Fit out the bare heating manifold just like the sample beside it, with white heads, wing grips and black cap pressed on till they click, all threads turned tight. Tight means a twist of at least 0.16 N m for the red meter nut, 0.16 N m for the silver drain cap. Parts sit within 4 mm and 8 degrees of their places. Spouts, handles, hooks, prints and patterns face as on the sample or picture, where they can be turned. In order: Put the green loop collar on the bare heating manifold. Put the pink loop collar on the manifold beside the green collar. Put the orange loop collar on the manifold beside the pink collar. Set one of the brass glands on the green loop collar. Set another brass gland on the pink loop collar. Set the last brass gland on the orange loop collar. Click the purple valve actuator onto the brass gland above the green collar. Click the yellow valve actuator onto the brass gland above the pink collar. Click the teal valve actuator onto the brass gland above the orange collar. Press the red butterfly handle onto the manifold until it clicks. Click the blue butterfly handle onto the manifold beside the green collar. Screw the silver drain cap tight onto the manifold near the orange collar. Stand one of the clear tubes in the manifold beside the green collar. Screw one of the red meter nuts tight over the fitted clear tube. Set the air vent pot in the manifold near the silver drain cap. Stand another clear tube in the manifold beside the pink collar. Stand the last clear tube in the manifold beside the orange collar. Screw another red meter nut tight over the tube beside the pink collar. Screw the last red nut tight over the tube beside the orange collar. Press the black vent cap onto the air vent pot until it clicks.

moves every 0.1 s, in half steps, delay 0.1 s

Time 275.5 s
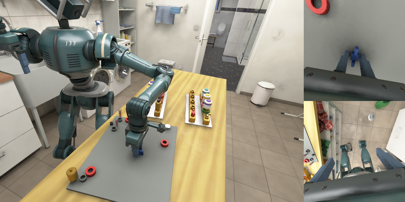C531 R369565391500600500400500506110e297522409 L489630360500600499467499406029e515577431

hold
hold
hold
hold
L500488500
L500472500
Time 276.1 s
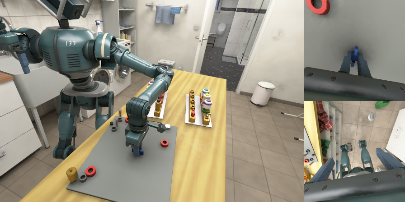C531 R369565391500600500400500506110e297522409 L489630360500600499467499406017e515577431

L502456501500504500500
L508448506500508500500
L530452518500520500500
L555460534500530500500
L575470545500536500500
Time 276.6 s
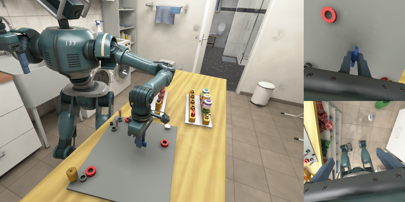C531 R369565391500600500400500506110e297522409 L493619363500600499458499409017e516573432

L583476551500538500500
L586482555500538500500
L587486557500538500500
L589486556500538500500
L589488556500538500500
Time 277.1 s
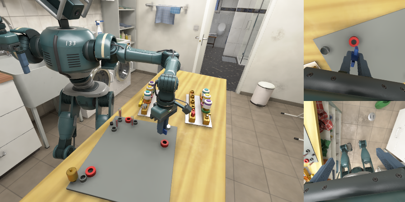C531 R369565391500600500400500506110e297522409 L515613376500600499430499429017e522562450

L589492556500538500500
L589492556500538500500
L589494556500538500500e497472542
L589494556500540500500
L587496557499540498500
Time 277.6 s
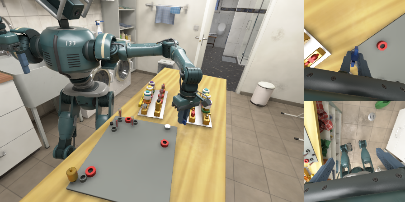C531 R369565391500600500400500506110e297522409 L538611391499600498410499457017e523551464

L587498557501538498500
L586500555502538499500
L588502554500538500500
L586504555499540498500
L582504554499540498500
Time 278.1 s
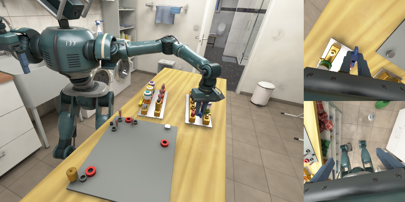C531 R369565391500600500400500506110e297522409 L561611405499600499401499490017e522548469

L566510544500538500500
L548516530502536499500
L525518516501528498500
L508518506499516498500
L501512502500506500500
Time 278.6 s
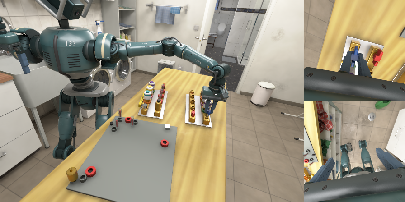C531 R369565391500600500400500506110e297522409 L574615414500600499402500519017e522549467

hold
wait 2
L500500500
L500504500
L500508500
L499510498
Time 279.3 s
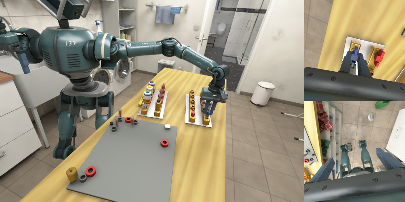C531 R369565391500600500400500506110e297522409 L574616414500600499402500521017e522550467

L499510498
L500510500
L501512502
L500514500
L500520500
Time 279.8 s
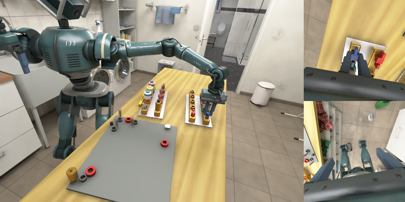C531 R368565392500600500400500506110e297522409 L574618414500600498402501520017e522550467

L500524500
L500528500
L500534500
L500538500
L504506499500500500500
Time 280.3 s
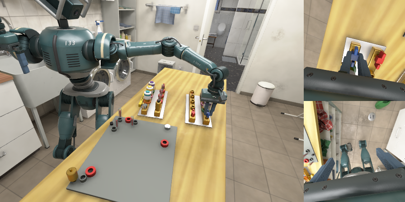C531 R368565392500600500400500506110e297522409 L574618414501600498402501520017e522550466

L502506499502502501500
hold
hold
hold
hold
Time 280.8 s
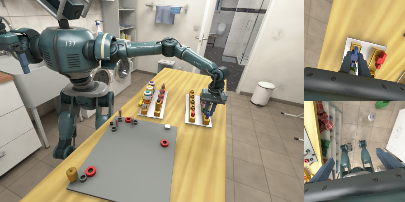C531 R368565391500600500400500506110e297522409 L574618413501600498402501521017e522550467

L499500502
L499494502
L498488501
L500486500
L500492500
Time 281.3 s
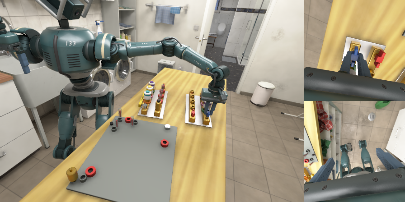C531 R369565391500600500400500506110e297522409 L574616414500600499402500521017e522549467

hold
L500500500
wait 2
L500504500
L500508500
L500510500
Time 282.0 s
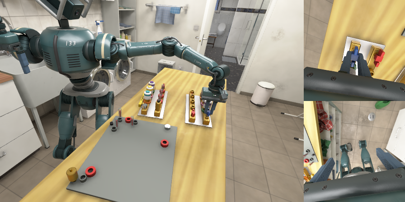C531 R369565391500600500400500506110e297522409 L574616414500600499402501521017e522549467

L500510500
L500512500
L500512500
L498510501
L498510501
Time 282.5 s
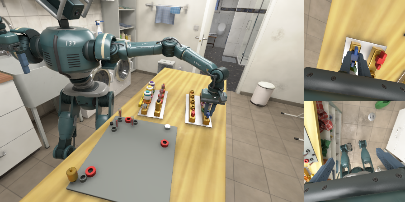C531 R369565391500600500400500506110e297522409 L574619414500600499402500521017e522550467

L500510500
L500512500
L500512500
L500514500
L500520500
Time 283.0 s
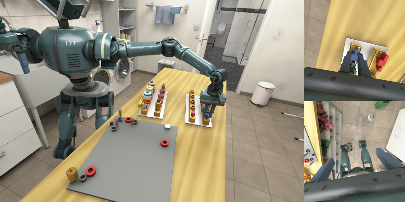C531 R368565392500600500400500506110e297522409 L574621414501600498402501520017e522550466

L500524500
L500528500
L500532500
L500536500
L500540500
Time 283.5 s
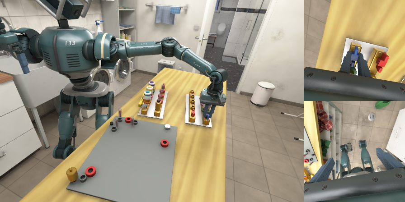C531 R368565392500600500400500506110e297522409 L574621414501600498402501520017e523550466

L504506499501500502500
R508500498 L502506499
hold
hold
hold
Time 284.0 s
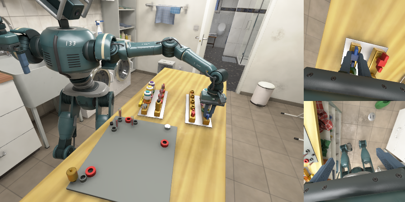C531 R368565392500600500400500506110e297522409 L574621414500600498402501520017e522550466

hold
L500502500502502499500
L500500500
L500498500
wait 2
L500498500502502499512
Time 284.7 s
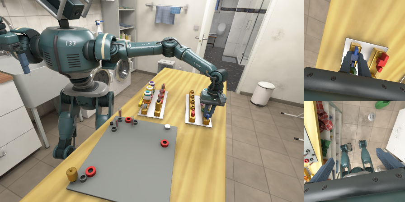C531 R369565391500600500400500506110e297522409 L574621414500600498402500520017e522550466

hold
hold
hold
hold
hold
L500490500
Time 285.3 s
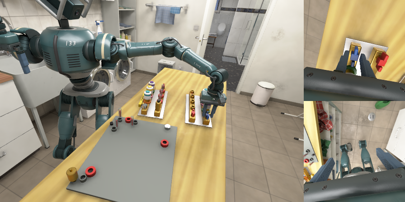C531 R369565391500600500400500506110e297522409 L574621414500600499402501521029e522550466

L500476500
L500456500
L496446499501496502500
L480452495501484502500
L459466489500472500510
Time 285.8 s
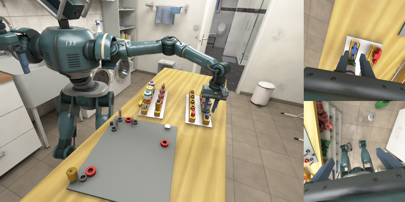C531 R369565391500600500400500506110e297522409 L573611414500600499402500519029e522548467

L437482483500466500500
L423496478500466500500
L418508475498466501500
L419514477498466501500
L419516479501464502500
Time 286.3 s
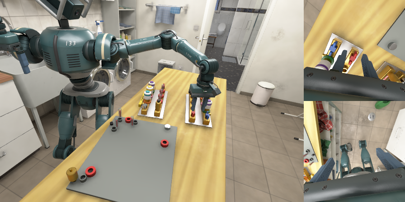C531 R369565391500600500400500506110e297522409 L555609408500600498401500489039e520542473

L419518477501464502500e499498504
L421522477500466500500
L423526476500466500500
L423530478501464502500
L425532478501464502500
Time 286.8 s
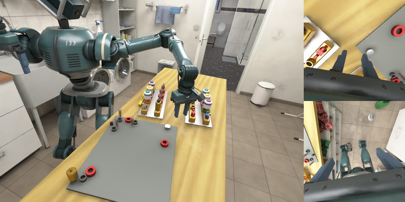C531 R369565391500600500400500506110e297522409 L535615403500600499409500459039e520540474

L439534482500466500500
L453534488500468500500
L473530493498476501500
L491524496498488501500
L500514500500496500500
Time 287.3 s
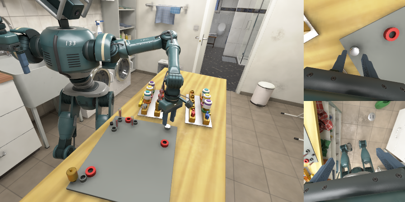C531 R369565391500600500400500506110e297522409 L522623399500600499423499437039e521542470

hold
hold
hold
L500506500
L500514500
L500524500
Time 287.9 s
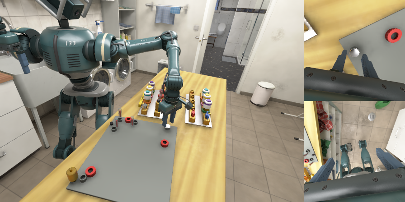C531 R369565391500600500400500506110e297522409 L522624399500600499423499436039e521543470

L500528500
L500524500
L500514500
L500506500
hold
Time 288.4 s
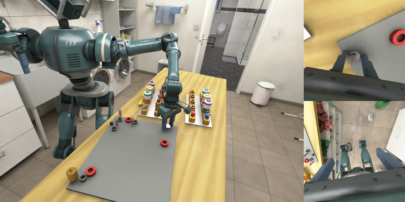C531 R369565391500600500400500506110e297522409 L522630399500600499423499436039e521544468

L500502500
L500500500500500500461
hold
hold
L500500500
hold
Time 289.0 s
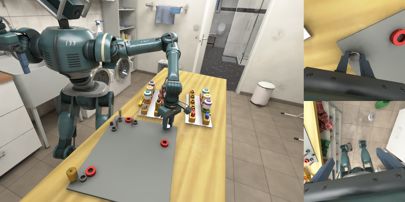C531 R369565391500600500400500506110e297522409 L522630399500600499423499436027e521544468

hold
L500488500
L500472500500498500500
L502456501500496500500
L507446509501492502500
L522442527501482502500e488474539
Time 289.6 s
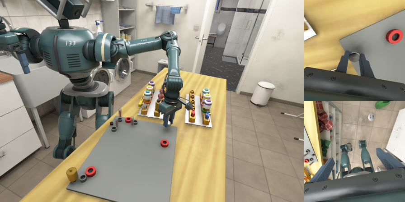C531 R369565391500600500400500506110e297522409 L523624400500600499424499435027e521543469

L540442547500470500500e482464553
L554446566500464500500e476460561
L561450576500462500500
L566454579500462500500
L568458580500464500500
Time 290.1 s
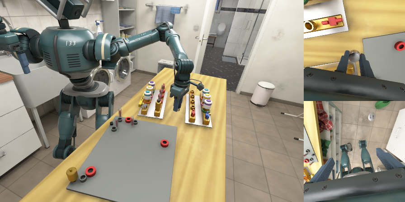C531 R369565391500600500400500506110e297522409 L535610415500600498446498416027e516534482

L569464582502464499500
L570466584502464499500
L570468584500464500500e480492533
L570472584500462500500e485498529
L570476584500462500500e490500522
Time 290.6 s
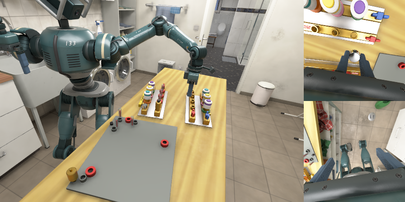C531 R369565391500600500400500506110e297522409 L553601436500600498476498403027e509528493

L570480584502464499500
L570484586502464499500
L571490588502464499500
L570498586500464500500
L570506584502464499500
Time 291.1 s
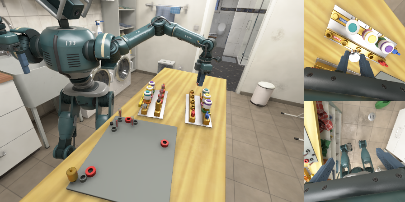C531 R369565391500600500400500506110e297522409 L571597459499600498510498400027e508529497

L563516576502464499500
L556528567502464499500
L544544552502464499500
L532556539502464499500
L519566522501462498500
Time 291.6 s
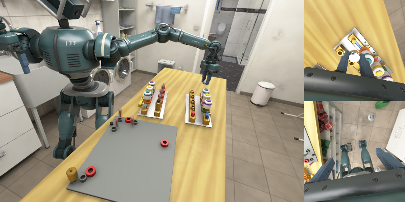C531 R369565391500600500400500506110e297522409 L586604476499600498542499409027e513537492

L509564510501464498500e511538501
L503548503500476500500e506528500
L502530499500488500500
L500514500
L498506499500498500500
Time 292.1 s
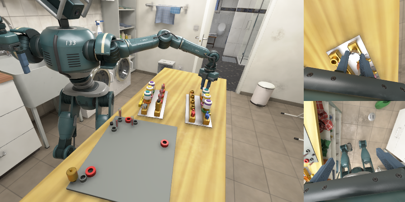C531 R369565391500600500400500506110e297522409 L588617478499600498561499421027e516545491

L500500500
hold
hold
hold
L499504498
L499508498
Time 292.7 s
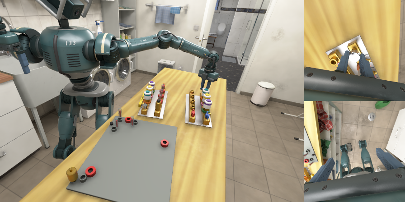C531 R369565391500600500400500506110e297522409 L588617478499600498561499421027e516545491

L499510498
L500510500
L500510500
L500510500
L500510500
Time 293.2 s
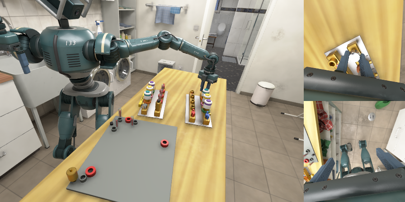C531 R369565391500600500400500506110e297522409 L588620478499600498561499421027e516546491

L500510500
hold
L500500500
hold
hold
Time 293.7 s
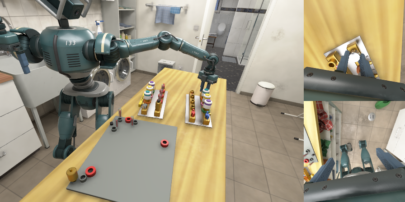C531 R369565391500600500400500506110e297522409 L588621478499600498561499421027e517547490

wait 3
L500502500
L500504500500508500500
L500504500500544500500
L500504500500586500500
L500504500500608500500
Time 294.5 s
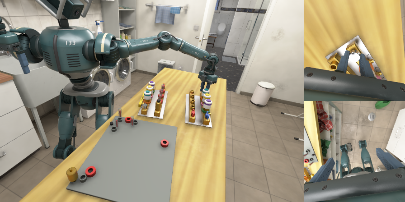C531 R369565391500600500400500506110e297522409 L588621478499600498544499410027e517547491

L499504498500612500500
L499504498498614501500
L499504498498614501500
L499504498498614501500e498516509
L499504498498614501500
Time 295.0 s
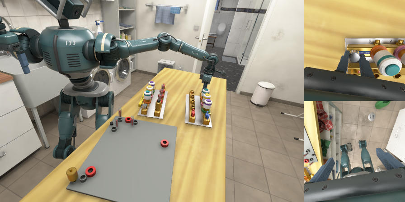C531 R369565391500600500400500506110e297522409 L588621478500600499448499414027e516549492

L499504498498614501500
L499504498498614501500
L499504498498614501500
L499504498498614501500
L499504498499614502500e499518504
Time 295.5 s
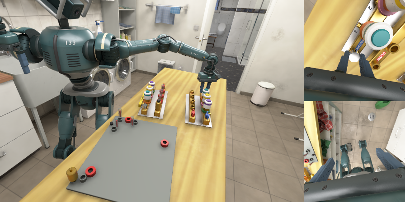C531 R369565391500600500400500506110e297522409 L588621478500600499400500498027e516551494

Re500500500 L498504499499614502500
L498504499498612501500
L498504499500614500500
L498504499501614502500
L498504499499606502500
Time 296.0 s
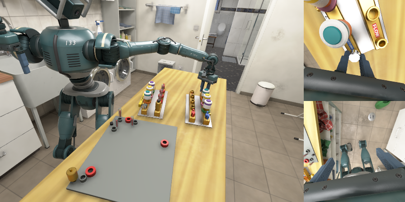C531 R369565391500600500400500506110e297522409 L588621478500600499446501584027e516555495

L498502499498570501500
hold
hold
hold
L500500500500500500500
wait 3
L500500500500500500510
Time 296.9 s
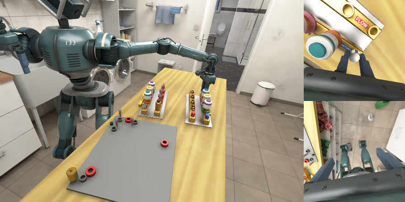C531 R369565391500600500400500506110e297522409 L588621478500600498483502599027e516555495

hold
hold
hold
L500500500500484500500
L498502499501444502500
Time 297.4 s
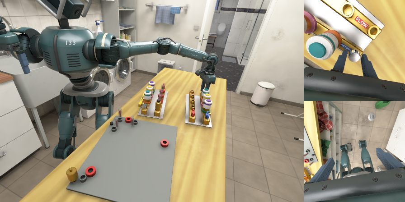C531 R369565391500600500400500506110e297522409 L588621478500600498483502599037e516555495

L498502499501410502500
L499502498500394500500
L500500500500392500500
L500500500500392500500e500498500
L500500500502392499500
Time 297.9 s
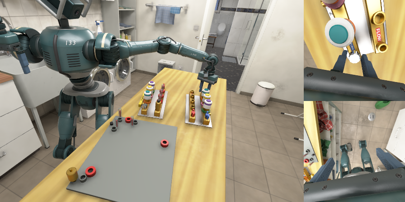C531 R369565391500600500400500506110e297522409 L588621478499600498421501561037e516553494

L500500500500392500500
L501500502500390500500
L501500502500390500500
L500500500500392500500
L500500500500392500500
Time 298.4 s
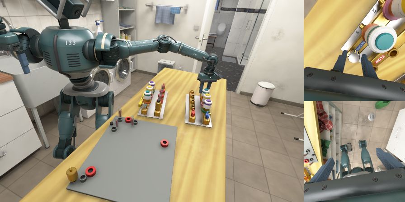C531 R369565391500600500400500506110e297522409 L588621478499600498405499468037e516552493

L500500500502392499500e501496498
L500500500502392499500
L499500498500392500500
L500500500500392500500
L500500500500392500500
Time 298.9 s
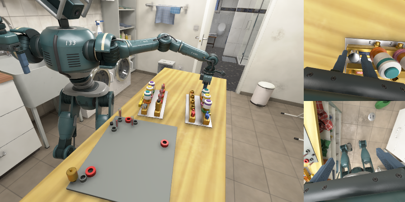C531 R369565391500600500400500506110e297522409 L588621478500600498473498404037e516549493

L500500500500390500500
L500500500500390500500
L500500500500392500500e503494495
L500500500500392500500
L500500500500392500500
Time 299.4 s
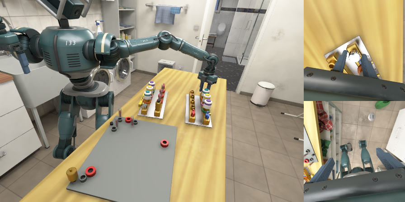C531 R369565391500600500400500506110e297522409 L588621478500600498565499424037e516546491

L500500500501392502500
L500500500501392502500
L501500502500392500500e502492493
L501500502502392499500
L500500500500406500500
